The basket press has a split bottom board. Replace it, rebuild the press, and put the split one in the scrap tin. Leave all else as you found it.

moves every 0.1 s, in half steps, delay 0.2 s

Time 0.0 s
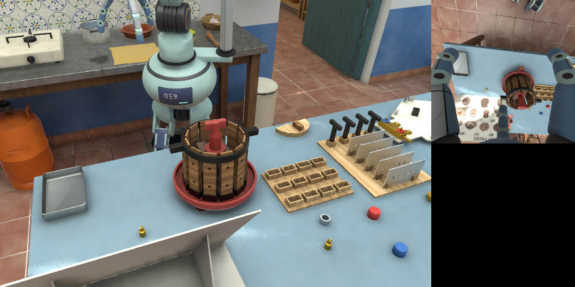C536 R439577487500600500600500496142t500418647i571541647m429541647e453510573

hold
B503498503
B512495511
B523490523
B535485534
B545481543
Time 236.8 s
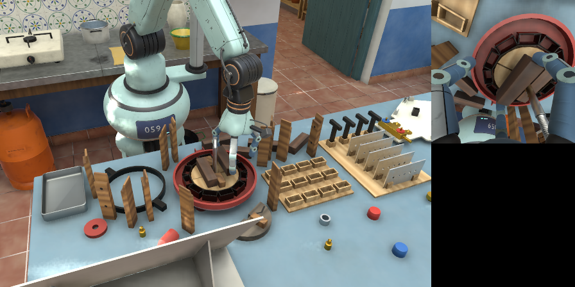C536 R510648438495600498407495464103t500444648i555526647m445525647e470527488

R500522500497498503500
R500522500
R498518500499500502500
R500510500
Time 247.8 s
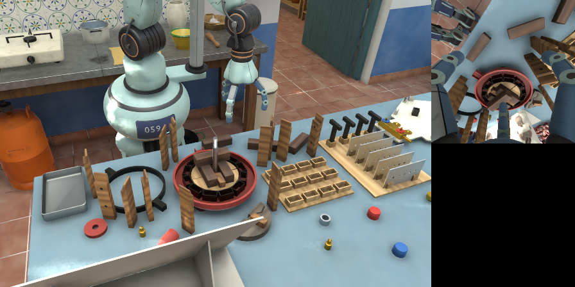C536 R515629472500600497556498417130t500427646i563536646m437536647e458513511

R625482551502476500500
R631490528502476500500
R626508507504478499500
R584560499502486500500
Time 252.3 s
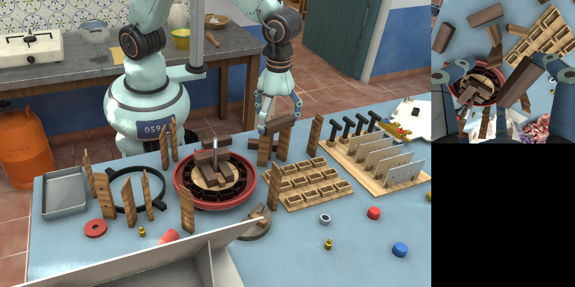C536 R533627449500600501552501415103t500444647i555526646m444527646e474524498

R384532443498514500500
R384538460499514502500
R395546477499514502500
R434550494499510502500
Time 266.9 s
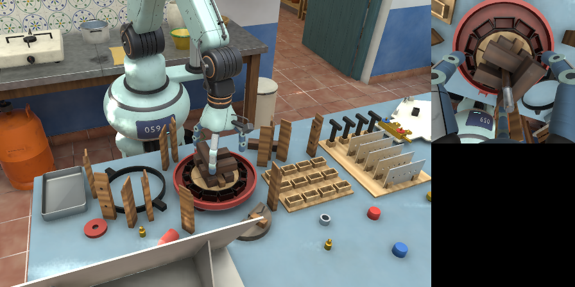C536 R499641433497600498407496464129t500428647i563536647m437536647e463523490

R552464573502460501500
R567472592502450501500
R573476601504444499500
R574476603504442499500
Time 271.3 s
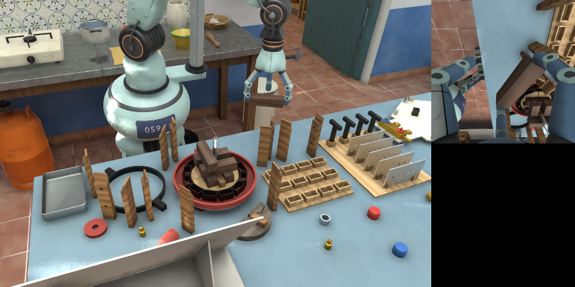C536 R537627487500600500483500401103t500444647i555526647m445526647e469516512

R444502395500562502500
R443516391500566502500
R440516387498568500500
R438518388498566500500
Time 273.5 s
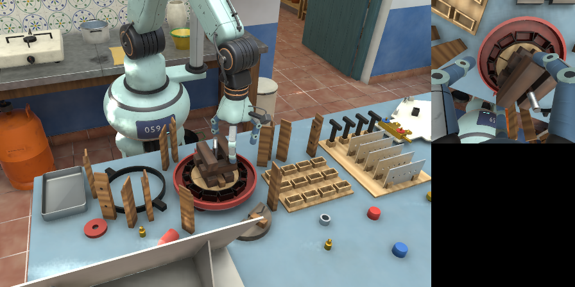C536 R510638438500600500407500464103t500444647i556526647m445526647e466523492

R502518500498500507500
R500516500497500505500
R500510500499500502500
hold
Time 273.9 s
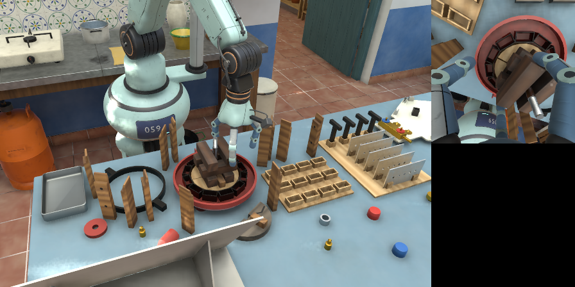C536 R510641438497600499407497464103t500444647i556526647m445526647e468524491

hold
Ri486496500m515495500
Rt500498500i488497501m512497501
Rt500492500i497502501m503502501
Rt500486499i505507500m496509500
Rt500487499i508508500m492508500
Ri507509499m492509499
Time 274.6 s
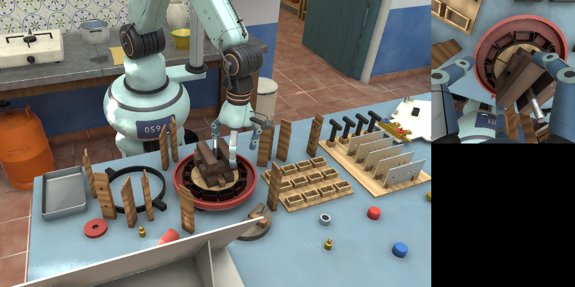C536 R510642438496600498407495464105t500441648i556526647m444525647e468525490

Ri504506499m495506499
Ri501503500m499503500
Rt500499500i500501500m501501500
Ri499500500
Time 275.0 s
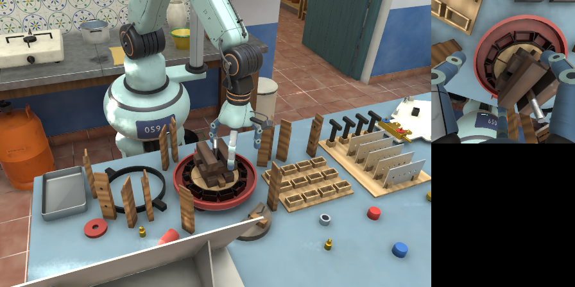C536 R510642438496600498407495464127t500429647i563535647m437534647e468525490

hold
hold
R500472500
R505446503t500506500i495496500m505497500
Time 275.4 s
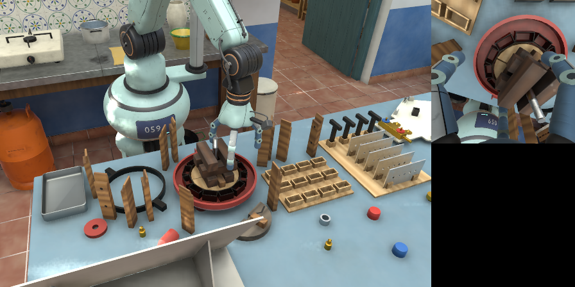C536 R510642438496600498407495464128t500428647i562536646m438536647e468525490

R534436520t500512500i489493500m510494500
R569440536501500498500m510494500
R597458549503500495500t500508500i489494500m510494500
R612478558503500495500t500504500i489494500m511494500
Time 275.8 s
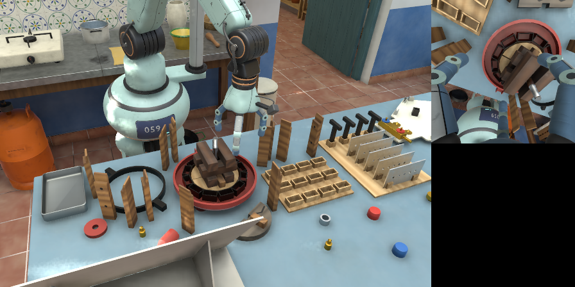C536 R515631440496600498407496464113t500436647i555532646m444532647e467522494

R617488561503500495500t500504500i489494500m511494500
R617492563503500495500t500506500i489494500m511494500
R619492562503500495500t500508500i489494500m510494500
R619492560503500495500t500509500i490494500m510494500
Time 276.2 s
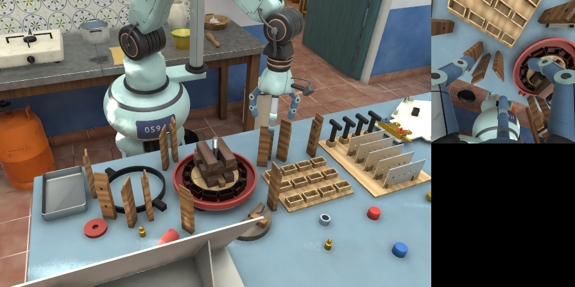C536 R540626453499600499407499464090t500442647i543525646m456526647e475524498

R614498559502500493500t500509500i490494500m510494500
R603508554502500493500t500511500i490494500m510494500
R574522537503500495500t500512500i490494500m510494500
R542530520t500512500i491495500m510494500
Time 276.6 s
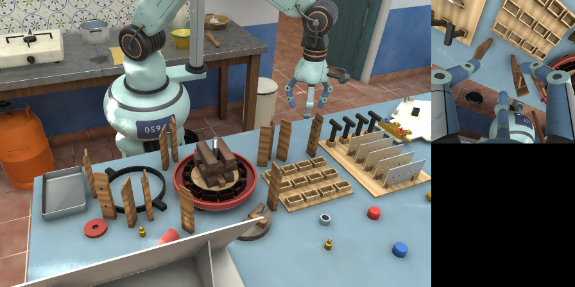C536 R565625466502600501407502464065t500453647i532518646m467519647e488531501

R517520508501500496500t500512500i496498500m504497500
Rt500512500i497498500m504498500
Rt500502499i497498499m504498499
Rt500504498i491495497m509495497
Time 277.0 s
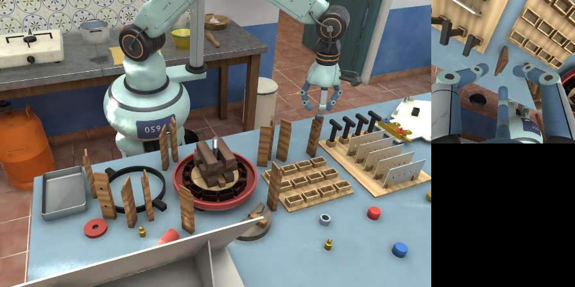C536 R573629470504600502407505464042t500467647i523513646m476513647e496537501

R500504500t500503499i498499499m502499499
R500518500t500511497i491495496m509495496
R500532500t500517494i484491491m516491491
R500542498t500499501i501500501m499500501
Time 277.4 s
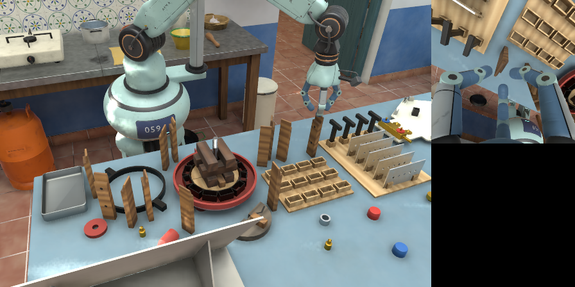C536 R573630470505600502407505464030t500473645i518510645m482510645e495536501

R501542498t500495503i509505504m491505504
R500540500
R500534500t500501502i501501503m499501503
R500520500i498499501m502499501
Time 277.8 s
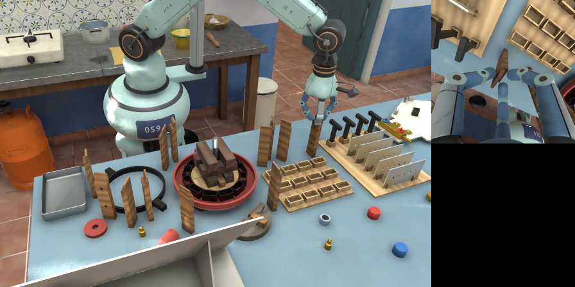C536 R573639470505600502407505464025t500476646i517509645m483510645e497539500

Rt500504500m504498500
Rt500505500i496498500m505497500
Rt500505500i496498500
Rt500505500i496498500m504498500
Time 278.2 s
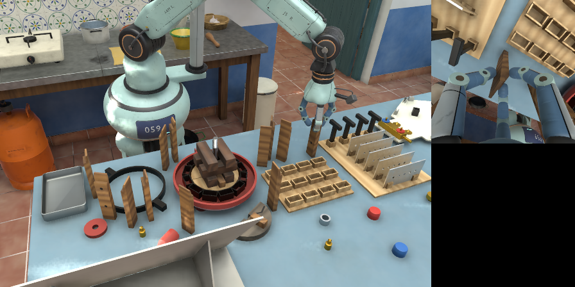C536 R573643470505600502407505464024t500479647i517510646m483510647e499541499

Rt500499500i496497500m501499500
Ri495497499
R500496500t500499499i495496499
R500480500t500508497i493495496m508495496
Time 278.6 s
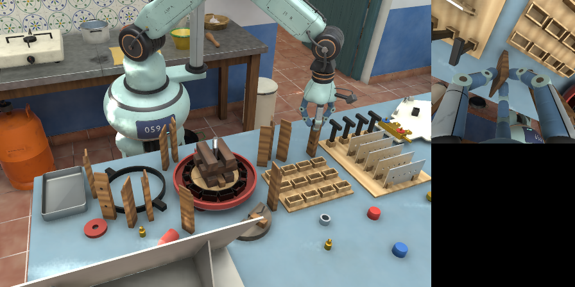C536 R573642470505600502407505464019t500481647i513509647m486509647e499541500

R500458500500504500500t500522489i480487485m524486484
R500428500500512502500t500532480i469481471m534480470
R500404500500520502500t500534477i468479466m533479467
R496386499500526502500t500533478i470479468m530479469
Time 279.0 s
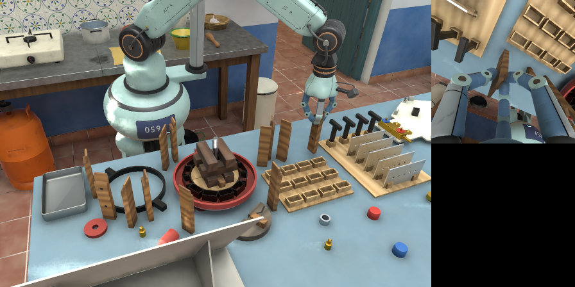C536 R573636470505600502406505466008t500482646i506507644m494507644e497539500

R487374497500532502500t500532479m529479470
R458386490500534502500
R427406482500536502500
R396438475500536502500
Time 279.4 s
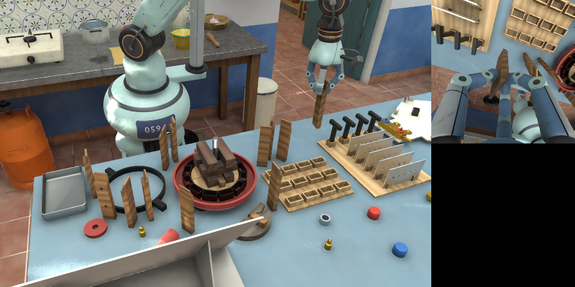C536 R572614470504600501401504483007t500483645i505507643m495507643e492532503

R379468469500532502500
R374484466500530502500
R370488467500530502500
R370490467501530504500
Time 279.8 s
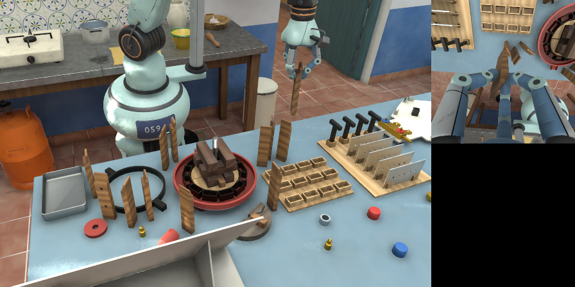C536 R548599464504600500401504512007t500484645i505507643m495507643e474520506

R372490467501530504500
R370490467500530502500
R370490467499530502500
R370490467499530504500
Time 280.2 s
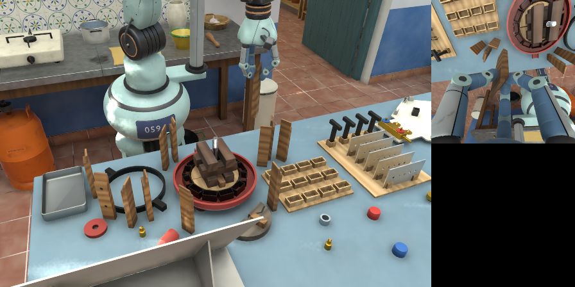C536 R520596457503600500406503535007t500484645i505507643m495507643e456512511

R372490467501530504500
R376498466500528502500
R387516469499526502500
R429564481499516502500
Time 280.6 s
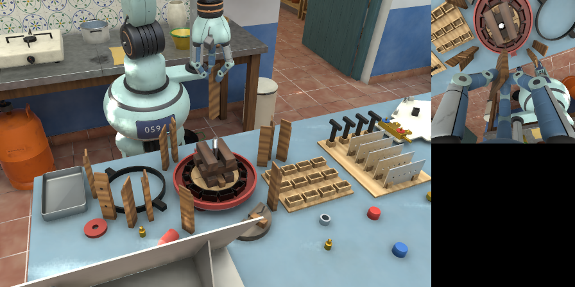C536 R495594451503600500415503553007t500484645i505507643m495507643e444508519

R475608492
R499624496
R504614499
R505588497
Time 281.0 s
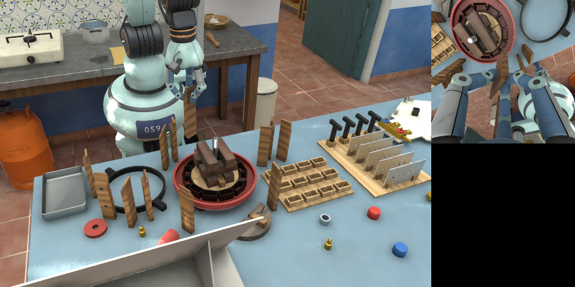C536 R480607447503600499422503563007t500484645i505507643m495507643e443508519

R507560494
R505530497
hold
hold
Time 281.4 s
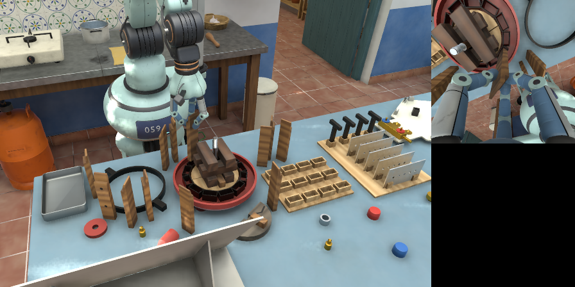C536 R481626446502600499422502563007t500484645i505507643m495507643e448511509

R500500500
R500502500
R500506500
R500508500
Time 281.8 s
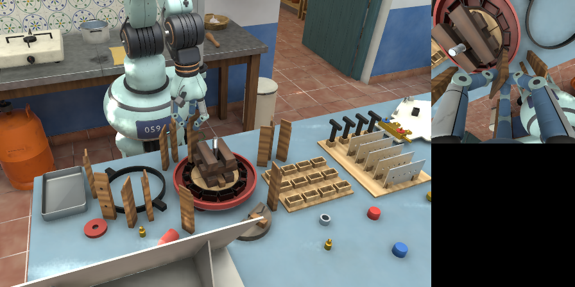C536 R481628446502600499422502563007t500484645i505507643m495507643e448512508

R500510500
R500512500
R500512500
R498512500
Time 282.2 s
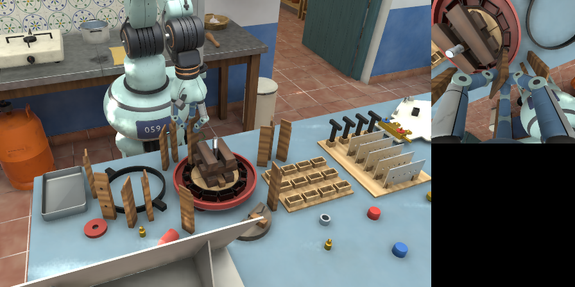C536 R481629446502600499422502563007t500484645i505507643m495507643e449512507

R498512500502502500500
R500510500
R500510500
R500510500
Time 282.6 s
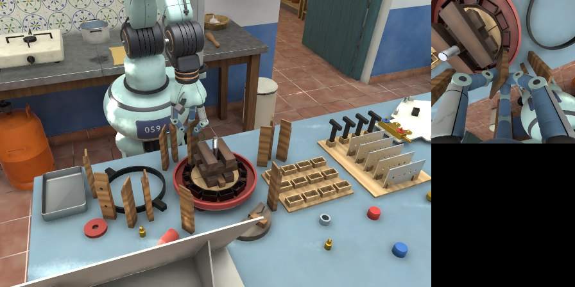C536 R481632446502600499423502563007t500484645i505507643m495507643e449513506

R500512500
R500512500
hold
hold
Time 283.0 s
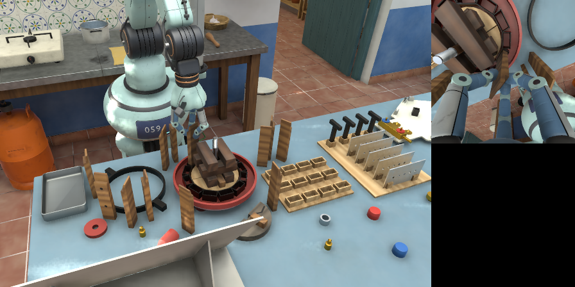C536 R481635446502600500423502563007t500484645i505507643m495507643e450513504

Rt500526484i475482476m524482477
Rt500511495i489492493m510492493
Rt500499500i501500500m499500500
Rt500497500i502501500m498501500
Rt500496500i504502500m496502500
Rt500493500i510504501m490504501
Rt500492500i511504502m489504502
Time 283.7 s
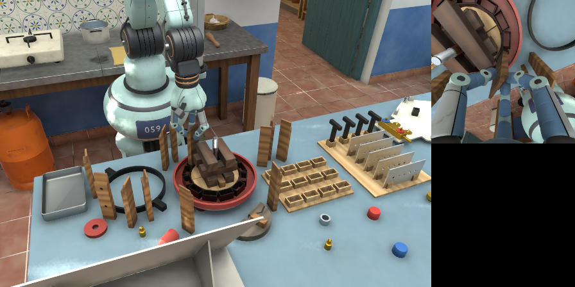C536 R481635446502600500423502563012t500480646i507508644m493508644e450513504

Rt500496500i511503502m489503502
R500496500t500500501m493501502
R500478500
R500456500t500499500i501500500
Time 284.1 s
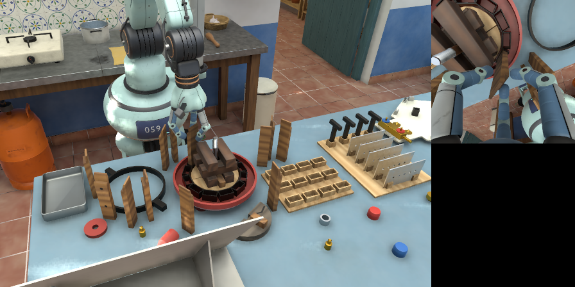C536 R481635446502600500423502563031t500473646i518512646m482512645e450513504

R498434500500492498500t500501500i502500501m498501501
R493422504500482498500
R462446514500464498500t500501500
R428488525498446499500
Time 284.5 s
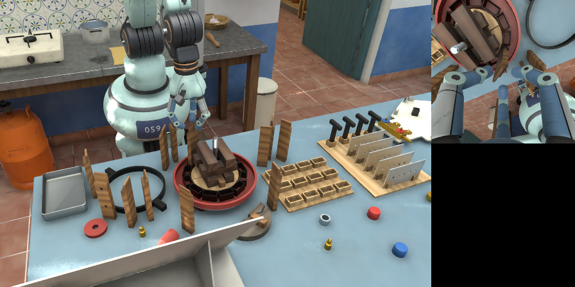C536 R480624446503600499420503560033t500474646i521512646m479512646e448511509

R416526528498446499500
R424548526498456500500
R441546519499468502500
R460532512500480502500
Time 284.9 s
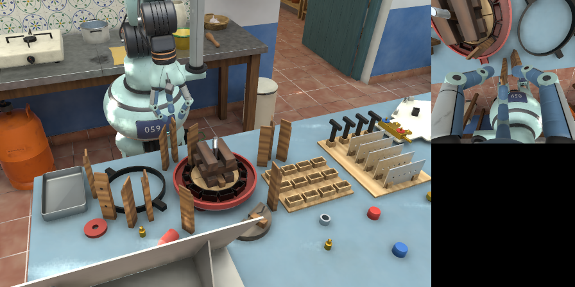C536 R466623451505600499404505528034t500475646i522512647m478513647e442508518

R479518507500490500500
R495506503
hold
R500500500
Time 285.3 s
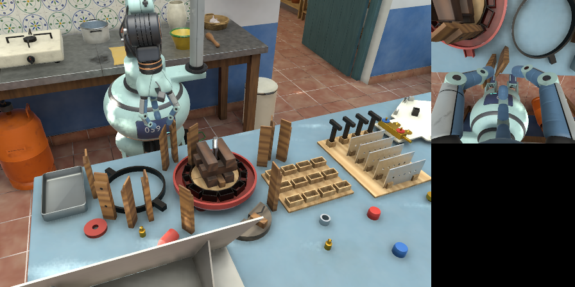C536 R459629454505600499401505515034t500475646i522512647m478513647e442509518

R500502498
R500518498
R500536500
R500548500
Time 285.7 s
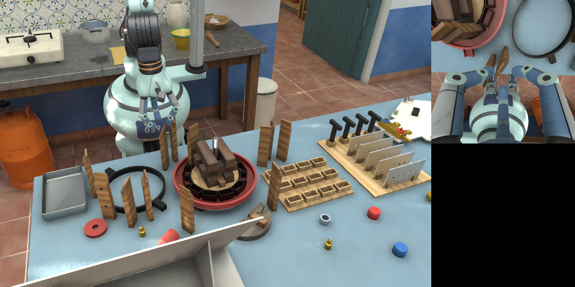C536 R459630454505600499401505515034t500475646i522512647m478513647e442509518

R500552500
R500548500
R500542500
R500526500
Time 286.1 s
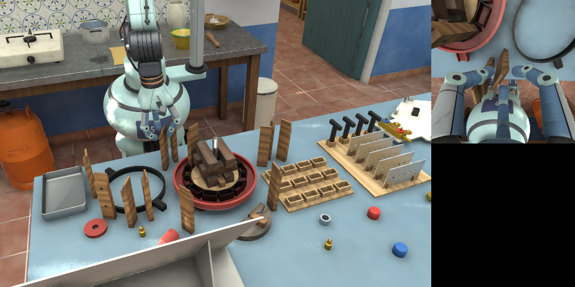C536 R458640454505600500401505515034t500475646i522512647m478513647e443510510

hold
hold
Rt500504500i495498500m504497500
Rt500505500i495497500m505497500
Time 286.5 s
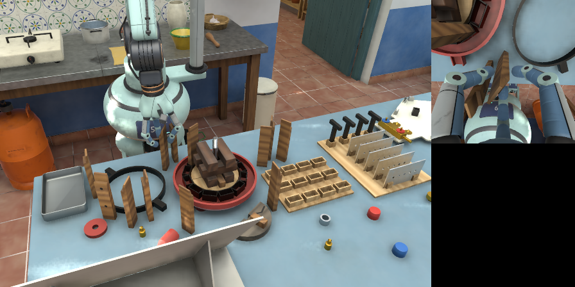C536 R459645454505600499401505515034t500475646i522512647m478513647e445512505

Ri495497500
Rt500505500i495497500m505497500
Rt500505500i495497500m505497500
Ri495497500m505497500
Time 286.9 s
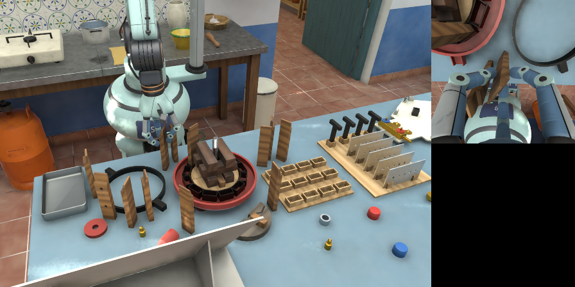C536 R458645454505600499401505515024t500480646i517510647m483510647e445512505

Rt500504498i494496497m506496497
Rt500517490i479487485m521487485
R500500500t500529481i468480471m532480471
R500484500t500533477i468478468m532479469
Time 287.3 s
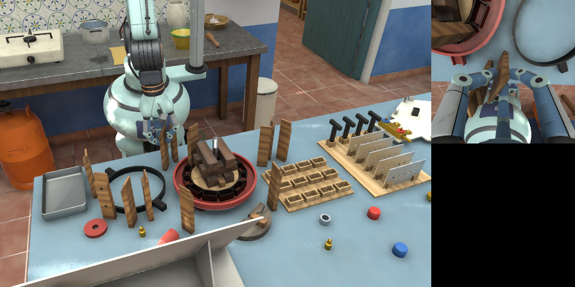C536 R458645454505600499401505515016t500482647i512508647m487508647e445512505

R501466498t500532478i471479470m528480471
R508448483500500502500t500531479i472479471
R519438462m528479472
R530436439501500504500
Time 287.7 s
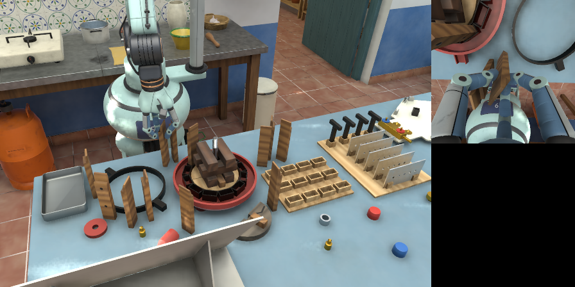C536 R459641454505600499401505515007t500484645i505508643m495508642e444511508

R539444426501500504500
R554466437
R565492463
R555512482
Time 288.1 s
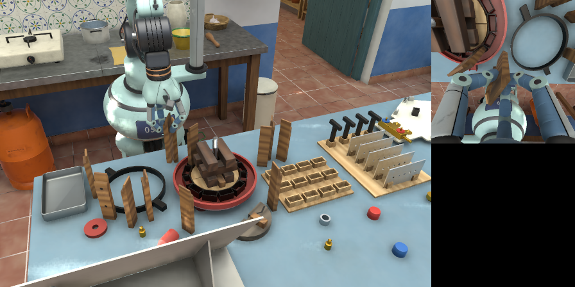C536 R464628442503600500401503515007t500484645i505508643m495508642e445511508

R537522492
R518518497
R506506500500500500500
R500500500
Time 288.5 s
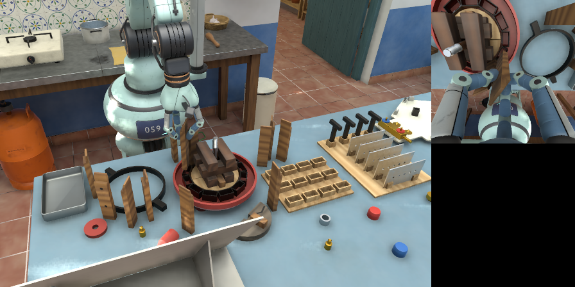C536 R476630436502600500401502515007t500484645i505508643m495508642e449514501

hold
hold
R500504500
R500510500
R500512500
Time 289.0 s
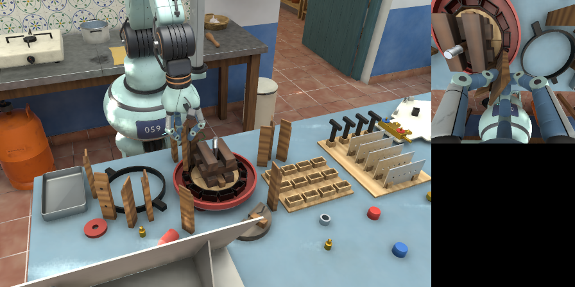C536 R477630436502600500401502515007t500484645i505508643m495508642e450515500

R500510500
R500510500
R500512500
R500512500
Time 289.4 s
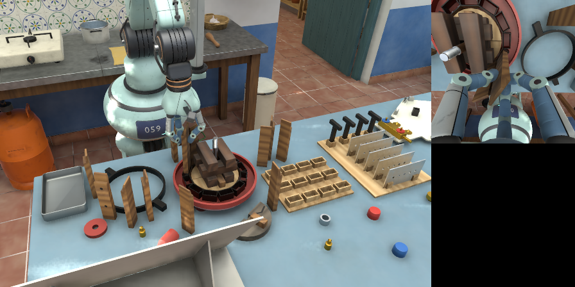C536 R477632436502600500401502515007t500484645i505508643m495508642e450515499

R500510500
R500510500
R500512500
R500512500
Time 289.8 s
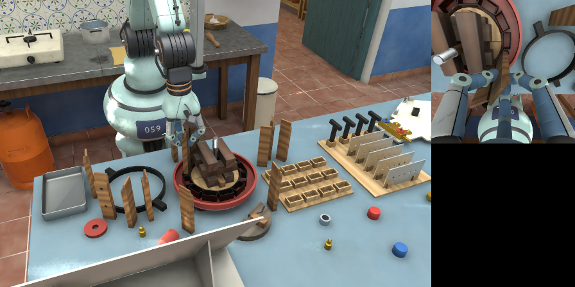C536 R477635436502600500401502515007t500484645i505508643m495508642e451516498

R500510500500500498500
R500506500
hold
R500502500
